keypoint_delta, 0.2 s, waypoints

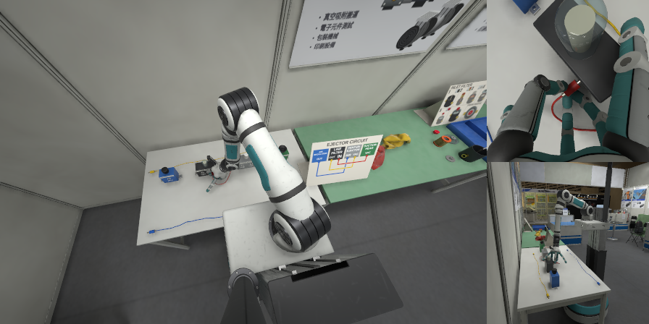R -191 928 457, -55 83 10, 84 54 12, 10, tips 0 -14 144, 105 -34 136, 6 11 145, -8 9 144, -104 -34 136. Base. Camera 976, 0 86 51, 100 0 0

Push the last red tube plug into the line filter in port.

R499501503500500499500500499t500527479i494502504m486477482r514481483l506502504 B500500500
